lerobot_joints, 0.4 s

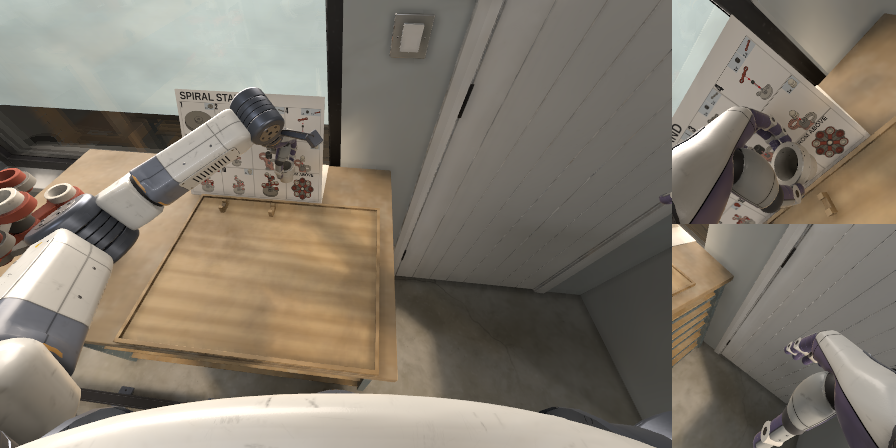R joints -49 68 96 130 96 -99 19, 304 -450 349, 0 0 -100, 100 0 0, 96, tips 15 -12 123, 21 106 124, 4 106 125, -13 107 122, -28 104 102. L joints 66 30 -62 92 38 -83 37, 655 135 161, 4 17 -98, -98 21 0, 47, tips 14 -14 124, 23 -76 125, 6 -76 125, -10 -41 57, -22 -41 52. Torso joints 689. Base. Head 0 52. Camera 125 0 593, 62 0 -79, 0 -100 0
{"right_j1.pos": -48.8, "right_j2.pos": 67.9, "right_j3.pos": 96.5, "right_j4.pos": 130.4, "right_j5.pos": 95.6, "right_j6.pos": -98.9, "right_j7.pos": 18.7, "right_grip.pos": 100, "right_thumb_x.pos": 15.0, "right_thumb_y.pos": -12.0, "right_thumb_z.pos": 123.1, "right_index_x.pos": 21.1, "right_index_y.pos": 105.7, "right_index_z.pos": 124.2, "right_middle_x.pos": 4.0, "right_middle_y.pos": 106.3, "right_middle_z.pos": 125.3, "right_ring_x.pos": -12.5, "right_ring_y.pos": 106.7, "right_ring_z.pos": 121.6, "right_little_x.pos": -28.1, "right_little_y.pos": 104.4, "right_little_z.pos": 102.2, "left_j1.pos": 66.4, "left_j2.pos": 29.7, "left_j3.pos": -61.8, "left_j4.pos": 92.0, "left_j5.pos": 38.4, "left_j6.pos": -82.8, "left_j7.pos": 36.7, "left_grip.pos": 49, "left_thumb_x.pos": 14.5, "left_thumb_y.pos": -14.1, "left_thumb_z.pos": 124.4, "left_index_x.pos": 23.3, "left_index_y.pos": -76.3, "left_index_z.pos": 125.2, "left_middle_x.pos": 6.1, "left_middle_y.pos": -75.8, "left_middle_z.pos": 125.1, "left_ring_x.pos": -10.3, "left_ring_y.pos": -41.5, "left_ring_z.pos": 56.7, "left_little_x.pos": -21.8, "left_little_y.pos": -41.3, "left_little_z.pos": 51.7, "t1.pos": 688.8, "forward.pos": 0.0, "left.pos": 0.0, "turn_left.pos": 0.0, "pan.pos": 0.0, "tilt.pos": 52.0}

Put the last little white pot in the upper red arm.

{"right_j1.pos": -48.8, "right_j2.pos": 68.0, "right_j3.pos": 96.5, "right_j4.pos": 130.4, "right_j5.pos": 95.6, "right_j6.pos": -98.9, "right_j7.pos": 18.7, "right_grip.pos": 100, "right_thumb_x.pos": 14.9, "right_thumb_y.pos": -12.0, "right_thumb_z.pos": 123.1, "right_index_x.pos": 21.1, "right_index_y.pos": 105.6, "right_index_z.pos": 124.2, "right_middle_x.pos": 3.9, "right_middle_y.pos": 106.3, "right_middle_z.pos": 125.3, "right_ring_x.pos": -12.6, "right_ring_y.pos": 106.7, "right_ring_z.pos": 121.6, "right_little_x.pos": -28.1, "right_little_y.pos": 104.4, "right_little_z.pos": 102.2, "left_j1.pos": 67.7, "left_j2.pos": 41.3, "left_j3.pos": -57.4, "left_j4.pos": 97.6, "left_j5.pos": 42.0, "left_j6.pos": -89.0, "left_j7.pos": 40.1, "left_grip.pos": 34, "left_thumb_x.pos": 15.3, "left_thumb_y.pos": -33.1, "left_thumb_z.pos": 121.4, "left_index_x.pos": 22.4, "left_index_y.pos": -66.1, "left_index_z.pos": 123.7, "left_middle_x.pos": 5.6, "left_middle_y.pos": -66.6, "left_middle_z.pos": 122.5, "left_ring_x.pos": -10.6, "left_ring_y.pos": -41.6, "left_ring_z.pos": 56.7, "left_little_x.pos": -21.6, "left_little_y.pos": -41.9, "left_little_z.pos": 51.0, "t1.pos": 688.7, "forward.pos": 0.0, "left.pos": 0.2, "turn_left.pos": 0.0, "pan.pos": 0.0, "tilt.pos": 52.0}
